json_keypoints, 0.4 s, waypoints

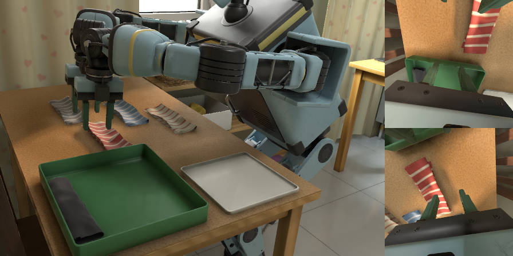R 596 -55 114, 10 1 -100, 99 -6 10, 49. L 599 67 112, 9 0 -100, -99 5 -9, 47. Base. Camera 833 969 506, -46 -80 -40, -88 48 5
{"right": {"points": [584.2, -55.4, 233.3, 561.6, -52.7, 110.5, 630.4, -56.7, 117.2]}, "left": {"points": [587.8, 67.1, 231.5, 565.6, 69.3, 109.0, 632.1, 65.6, 115.1]}, "base": [0.0, 0.0, 0.000]}

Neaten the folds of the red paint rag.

{"right": {"points": [534.7, -126.5, 213.1, 504.8, -126.8, 92.4, 570.0, -125.2, 93.9]}, "left": {"points": [527.4, 1.1, 212.2, 497.8, 0.9, 91.6, 561.7, 3.0, 92.8]}}
